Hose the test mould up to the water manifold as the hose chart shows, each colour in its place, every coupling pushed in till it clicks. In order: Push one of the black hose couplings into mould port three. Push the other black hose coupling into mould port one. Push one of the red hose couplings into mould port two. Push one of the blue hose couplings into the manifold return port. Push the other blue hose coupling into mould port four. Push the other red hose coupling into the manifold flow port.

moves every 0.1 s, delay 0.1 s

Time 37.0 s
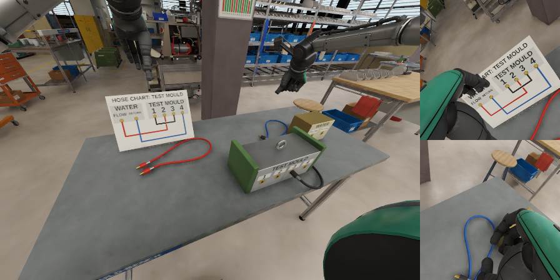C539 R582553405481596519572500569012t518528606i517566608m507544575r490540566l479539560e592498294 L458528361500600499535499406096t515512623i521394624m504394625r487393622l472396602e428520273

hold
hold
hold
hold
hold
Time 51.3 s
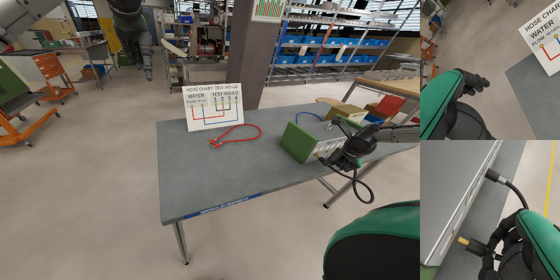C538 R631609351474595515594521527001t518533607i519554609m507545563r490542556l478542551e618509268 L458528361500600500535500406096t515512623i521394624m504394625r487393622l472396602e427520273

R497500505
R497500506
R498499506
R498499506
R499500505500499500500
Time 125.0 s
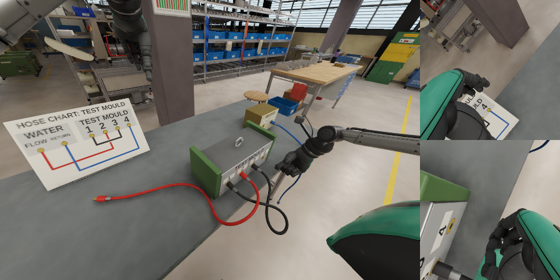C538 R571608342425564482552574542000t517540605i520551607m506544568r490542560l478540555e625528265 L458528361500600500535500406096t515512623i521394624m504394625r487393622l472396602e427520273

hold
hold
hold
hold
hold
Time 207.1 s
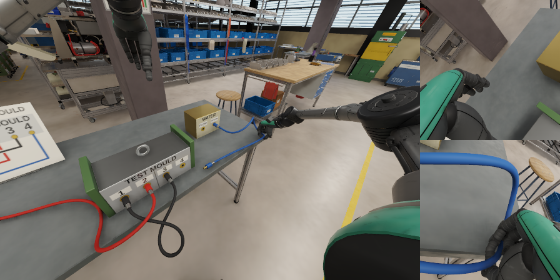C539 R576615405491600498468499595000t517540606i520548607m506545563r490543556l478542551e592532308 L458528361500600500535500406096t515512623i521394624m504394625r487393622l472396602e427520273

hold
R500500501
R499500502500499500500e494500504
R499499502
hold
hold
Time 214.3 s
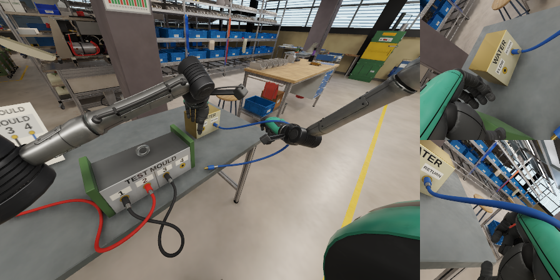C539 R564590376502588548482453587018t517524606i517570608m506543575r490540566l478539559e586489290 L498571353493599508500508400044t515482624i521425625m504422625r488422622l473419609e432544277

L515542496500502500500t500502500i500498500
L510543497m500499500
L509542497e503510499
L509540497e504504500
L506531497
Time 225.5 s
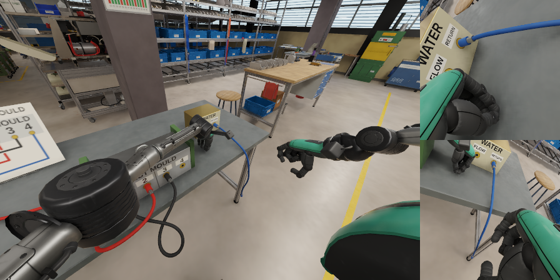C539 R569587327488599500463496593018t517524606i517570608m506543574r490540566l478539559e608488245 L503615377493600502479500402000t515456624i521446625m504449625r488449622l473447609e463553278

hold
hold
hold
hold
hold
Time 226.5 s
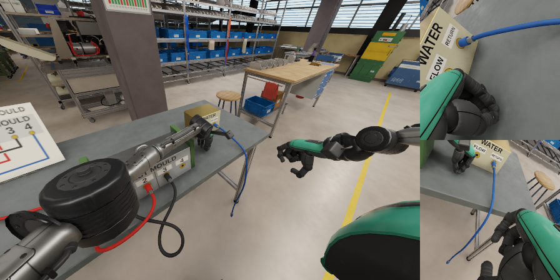C539 R569587327488599500463496593018t517524606i517570608m506543574r490540566l478539559e608488245 L503615377493600502479500402000t515456624i521446625m504449625r488449622l473447609e463553278

hold
hold
hold
hold
hold
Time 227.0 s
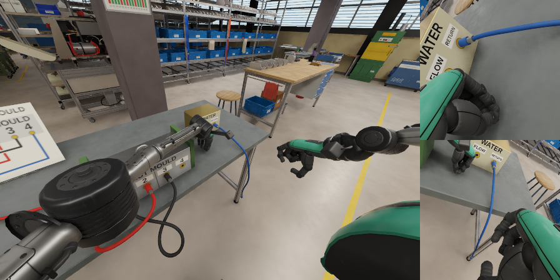C539 R569587327488599500463496593018t517524606i517570608m506543574r490540566l478539559e608488245 L503615377493600502479500402000t515456624i521446625m504449625r488449622l473447609e463553278

hold
hold
hold
hold
hold
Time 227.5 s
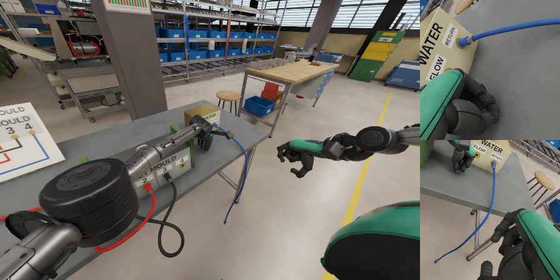C539 R569587327488599500463496593018t517524606i517570608m506543574r490540566l478539559e608488245 L503615377493600502479500402000t515456624i521446625m504449625r488449622l473447609e463553278

hold
hold
hold
hold
hold
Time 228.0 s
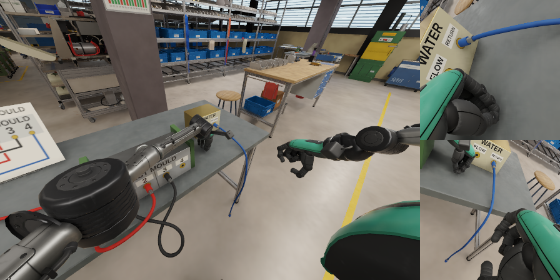C539 R569587327488599500463496593018t517524606i517570608m506543574r490540566l478539559e608488245 L503615377493600502479500402000t515456624i521446625m504449625r488449622l473447609e463553278

hold
hold
hold
hold
hold
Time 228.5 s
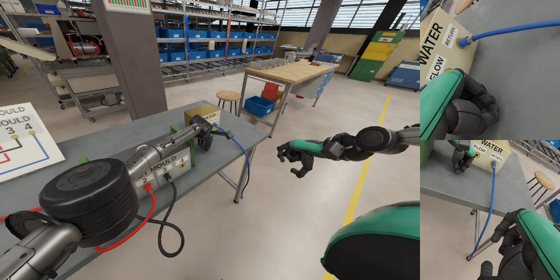C539 R569587327488599500463496593018t517524606i517570608m506543574r490540566l478539559e608488245 L503615377493600502479500402000t515456624i521446625m504449625r488449622l473447609e463553278

hold
hold
hold
hold
hold
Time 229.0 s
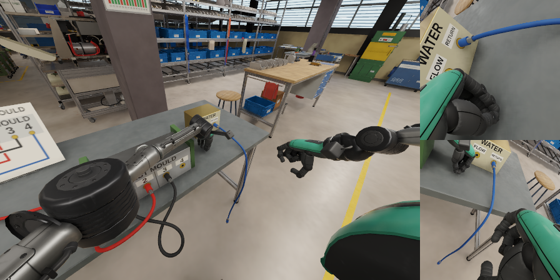C539 R569587327488599500463496593018t517524606i517570608m506543574r490540566l478539559e608488245 L503615377493600502479500402000t515456624i521446625m504449625r488449622l473447609e463553278

hold
hold
hold
hold
hold
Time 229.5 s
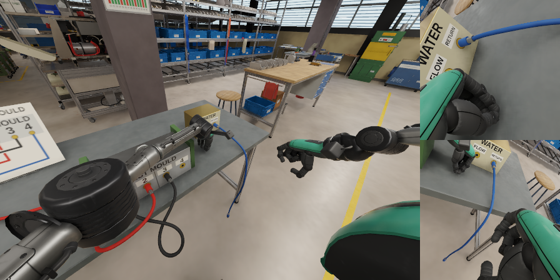C539 R569587327488599500463496593018t517524606i517570608m506543574r490540566l478539559e608488245 L503615377493600502479500402000t515456624i521446625m504449625r488449622l473447609e463553278

hold
hold
hold
hold
hold
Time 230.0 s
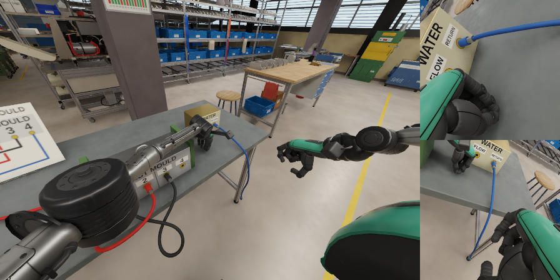C539 R569587327488599500463496593018t517524606i517570608m506543574r490540566l478539559e608488245 L503615377493600502479500402000t515456624i521446625m504449625r488449622l473447609e463553278

hold
hold
hold
hold
hold
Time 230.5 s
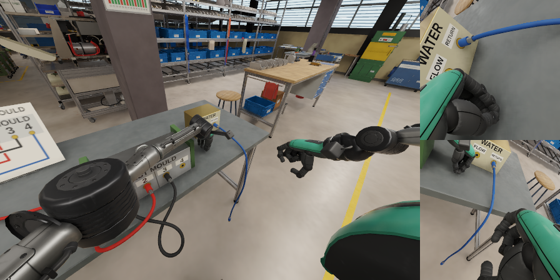C539 R569587327488599500463496593018t517524606i517570608m506543574r490540566l478539559e608488245 L503615377493600502479500402000t515456624i521446625m504449625r488449622l473447609e463553278

hold
hold
hold
hold
hold
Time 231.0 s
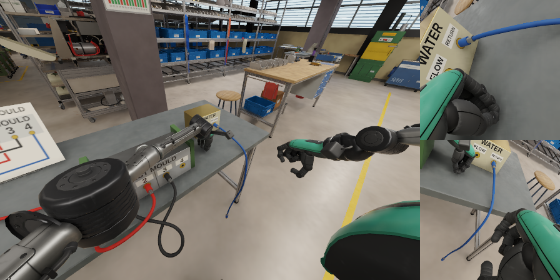C539 R569587327488599500463496593018t517524606i517570608m506543574r490540566l478539559e608488245 L503615377493600502479500402000t515456624i521446625m504449625r488449622l473447609e463553278

hold
hold
hold
hold
hold
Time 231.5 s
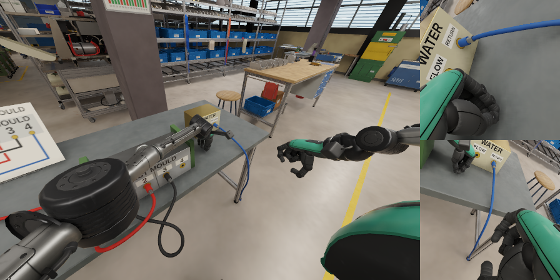C539 R569587327488599500463496593018t517524606i517570608m506543574r490540566l478539559e608488245 L503615377493600502479500402000t515456624i521446625m504449625r488449622l473447609e463553278

hold
hold
hold
hold
hold
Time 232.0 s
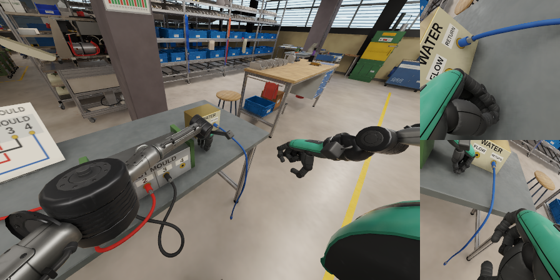C539 R569587327488599500463496593018t517524606i517570608m506543574r490540566l478539559e608488245 L503615377493600502479500402000t515456624i521446625m504449625r488449622l473447609e463553278

hold
hold
hold
hold
hold
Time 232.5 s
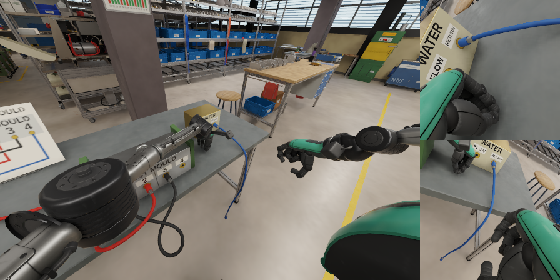C539 R569587327488599500463496593018t517524606i517570608m506543574r490540566l478539559e608488245 L503615377493600502479500402000t515456624i521446625m504449625r488449622l473447609e463553278

hold
hold
hold
hold
hold
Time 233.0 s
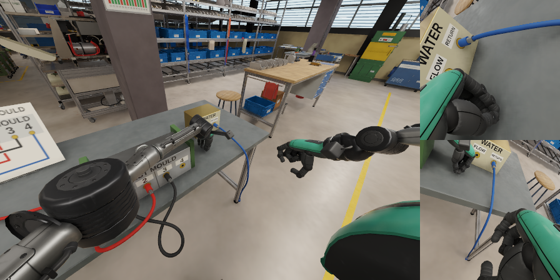C539 R569587327488599500463496593018t517524606i517570608m506543574r490540566l478539559e608488245 L503615377493600502479500402000t515456624i521446625m504449625r488449622l473447609e463553278

hold
hold
hold
hold
hold
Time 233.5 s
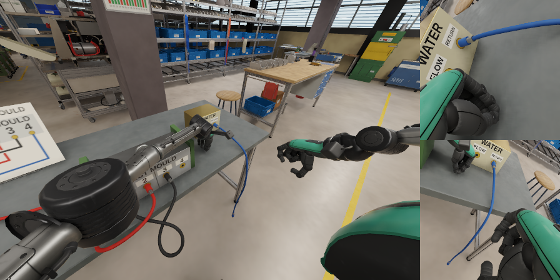C539 R569587327488599500463496593018t517524606i517570608m506543574r490540566l478539559e608488245 L503615377493600502479500402000t515456624i521446625m504449625r488449622l473447609e463553278

hold
hold
hold
hold
hold
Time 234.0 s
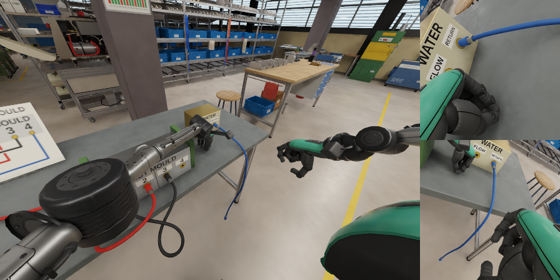C539 R569587327488599500463496593018t517524606i517570608m506543574r490540566l478539559e608488245 L503615377493600502479500402000t515456624i521446625m504449625r488449622l473447609e463553278

hold
hold
hold
hold
hold
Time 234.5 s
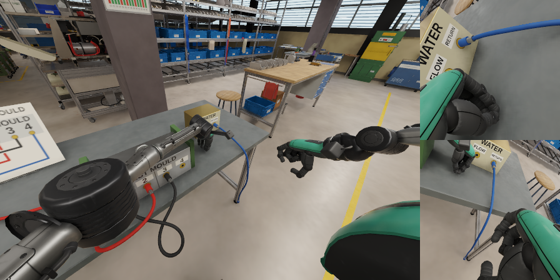C539 R569587327488599500463496593018t517524606i517570608m506543574r490540566l478539559e608488245 L503615377493600502479500402000t515456624i521446625m504449625r488449622l473447609e463553278

hold
hold
hold
hold
hold
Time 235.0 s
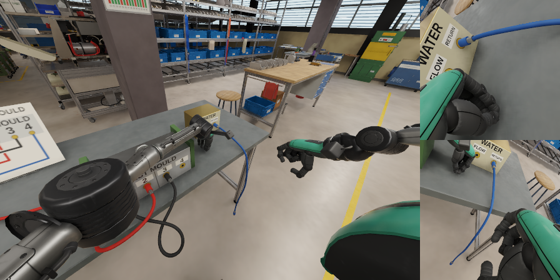C539 R569587327488599500463496593018t517524606i517570608m506543574r490540566l478539559e608488245 L503615377493600502479500402000t515456624i521446625m504449625r488449622l473447609e463553278

hold
hold
hold
hold
hold
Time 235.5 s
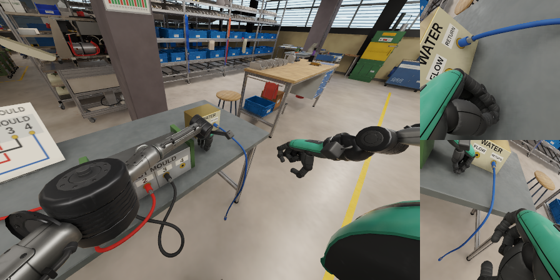C539 R569587327488599500463496593018t517524606i517570608m506543574r490540566l478539559e608488245 L503615377493600502479500402000t515456624i521446625m504449625r488449622l473447609e463553278

hold
hold
hold
hold
hold
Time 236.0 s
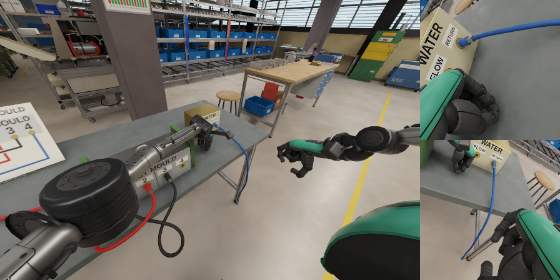C539 R569587327488599500463496593018t517524606i517570608m506543574r490540566l478539559e608488245 L503615377493600502479500402000t515456624i521446625m504449625r488449622l473447609e463553278

hold
hold
hold
hold
hold
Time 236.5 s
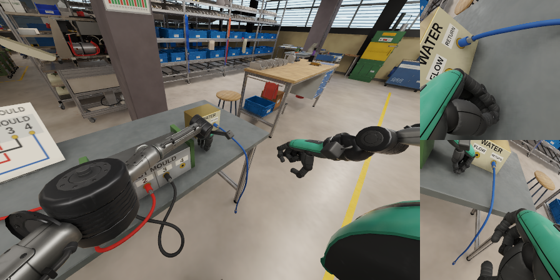C539 R569587327488599500463496593018t517524606i517570608m506543574r490540566l478539559e608488245 L503615377493600502479500402000t515456624i521446625m504449625r488449622l473447609e463553278

hold
hold
hold
hold
hold
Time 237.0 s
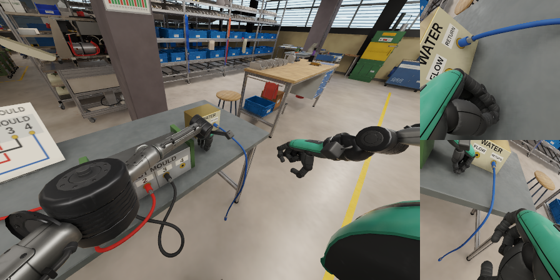C539 R569587327488599500463496593018t517524606i517570608m506543574r490540566l478539559e608488245 L503615377493600502479500402000t515456624i521446625m504449625r488449622l473447609e463553278

hold
hold
hold
hold
hold
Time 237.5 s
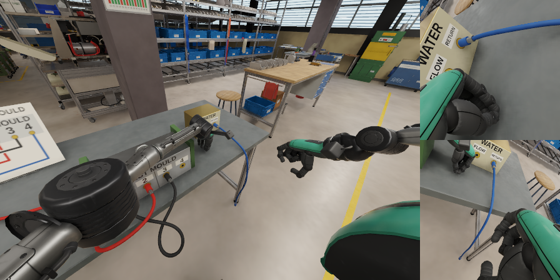C539 R569587327488599500463496593018t517524606i517570608m506543574r490540566l478539559e608488245 L503615377493600502479500402000t515456624i521446625m504449625r488449622l473447609e463553278

hold
hold
hold
hold
hold
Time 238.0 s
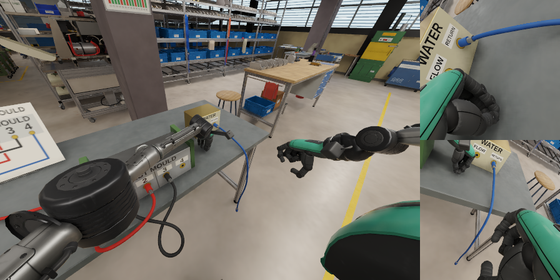C539 R569587327488599500463496593018t517524606i517570608m506543574r490540566l478539559e608488245 L503615377493600502479500402000t515456624i521446625m504449625r488449622l473447609e463553278

hold
hold
hold
hold
hold
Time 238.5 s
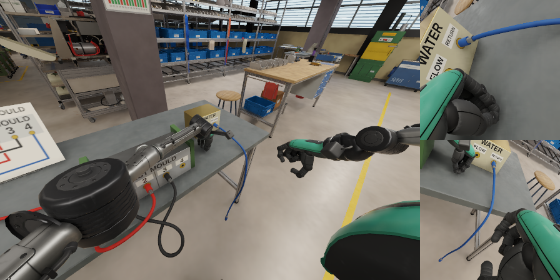C539 R569587327488599500463496593018t517524606i517570608m506543574r490540566l478539559e608488245 L503615377493600502479500402000t515456624i521446625m504449625r488449622l473447609e463553278

hold
hold
hold
hold
hold
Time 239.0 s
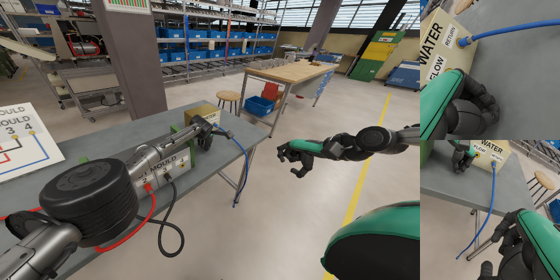C539 R569587327488599500463496593018t517524606i517570608m506543574r490540566l478539559e608488245 L503615377493600502479500402000t515456624i521446625m504449625r488449622l473447609e463553278

hold
hold
hold
hold
hold
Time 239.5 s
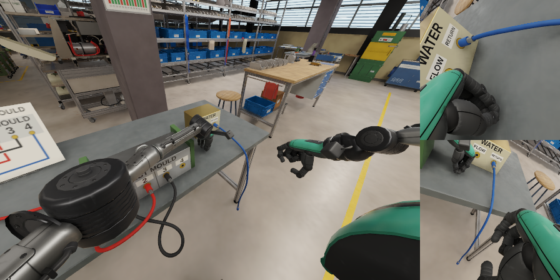C539 R569587327488599500463496593018t517524606i517570608m506543574r490540566l478539559e608488245 L503615377493600502479500402000t515456624i521446625m504449625r488449622l473447609e463553278

hold
hold
hold
hold
hold
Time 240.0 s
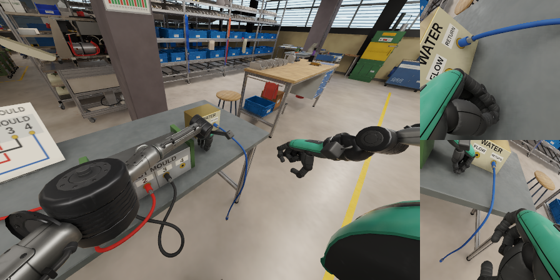C539 R569587327488599500463496593018t517524606i517570608m506543574r490540566l478539559e608488245 L503615377493600502479500402000t515456624i521446625m504449625r488449622l473447609e463553278

hold
hold
hold
hold
hold
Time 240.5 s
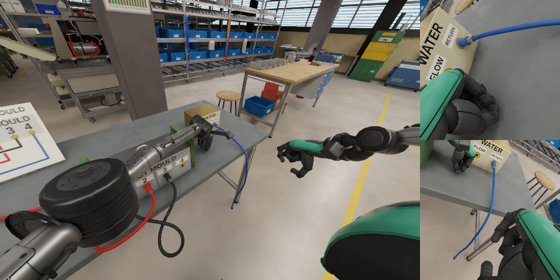C539 R569587327488599500463496593018t517524606i517570608m506543574r490540566l478539559e608488245 L503615377493600502479500402000t515456624i521446625m504449625r488449622l473447609e463553278

hold
hold
hold
hold
hold
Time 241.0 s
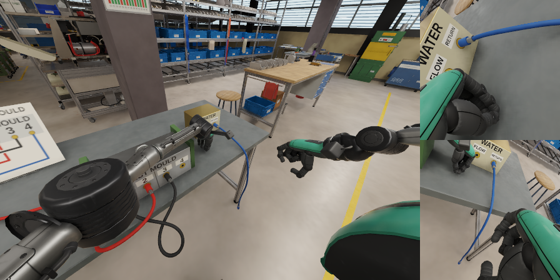C539 R569587327488599500463496593018t517524606i517570608m506543574r490540566l478539559e608488245 L503615377493600502479500402000t515456624i521446625m504449625r488449622l473447609e463553278

hold
hold
hold
R499506500501497499500t500497500i500503499 L500492500t500498500i500501500m500500499r500499500l500499500
R498513501502494498500 L500483500t500506500i500495500m499493500r499492500l499493500
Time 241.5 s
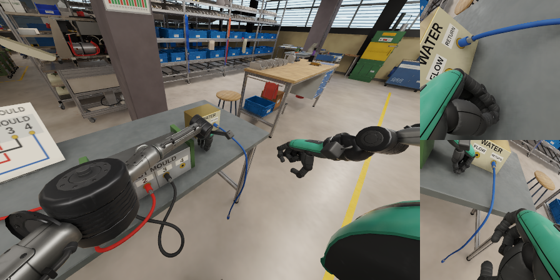C539 R569588327489599500462496592019t517523606i517570608m506543574r490540566l478539559e608488246 L503614377493600502479500402000t515457624i521446625m504449625r488449622l473446609e462553278

R496523502503489496500i500503500 L500470500t500515500i500488500m499486500r500485500l499487500
R496530503503485494500 L499460500t500519500i500485500m500483500r500484500l500486500
R495535504504482494500 L500453500m500488500
R495534504504482494500 L500455500r500495500l501493500
R497522502503489496500 L500471499r500498500
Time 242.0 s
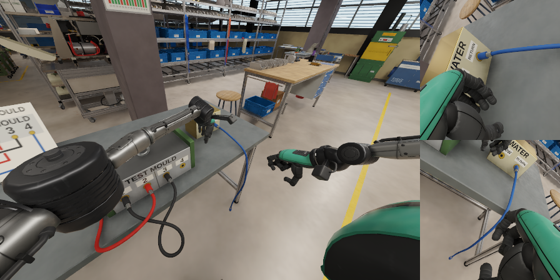C539 R567603329498600504439496579022t517521606i517573608m506543574r490540566l478539559e614497259 L503595377493600502479501402030t515476624i521430625m504431625r487431622l472430610e456545279

hold
Re504505497
R499500500501499500500 L499498499t500502500i500498500m500498500r500498500l500498500
R498513501502493498500 L498483497t500508500i500493500m500492500r500492500l500492500
R497527502503486495500 L495465494500499499500t500513500i500488500m500487500r500487500l500487500e482483502
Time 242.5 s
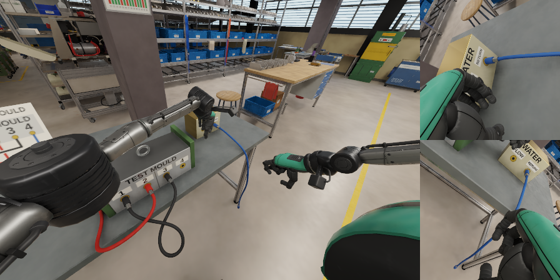C538 R566608330500600506433495574022t517521606i517573608m506543574r490540566l478539559e617502261 L503590376493600502479500402037t515479624i521427625m504427625r487427622l473424610e455543280

R495536503504482494500e508528524 L486455486500497498500t500516500i500484500m500484500r500485500l500487500e462476500
R494537504505482494500e508532522 L475455476500495496500t500517500i500483500m500483500r500483500l500488498e446472496
R494532503505485494500e508532517 L470459470500494496500t500517500i500483500m500483500r500484499l500489496e443475491
R494528502505488494500e509533509 L470463469500495496500t500517499i500487500m500483500r500484499l500487494e450481487
R496524502506491494500 L474467471500495496500t500512499i500492500m500488500r500491500l500490495
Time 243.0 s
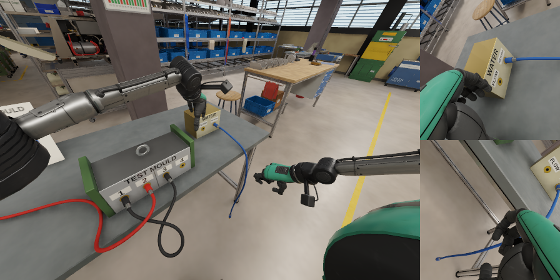C539 R564625332508599514415499553022t517521606i517573608m506543574r490540566l478539559e621518270 L492569365499600503487503401092t515506624i521400626m504400626r487400621l473405607e431530276

R496521504508494494500 L477471474499495496500i500494499r500494500
R494518505509497494500 L479476477499496497500r500497500l499494497
R493517505509499494500 L479477479499497497500
R492519505510500493500 L474481475499496497500
R491522506512500492500 L466485470499494496500
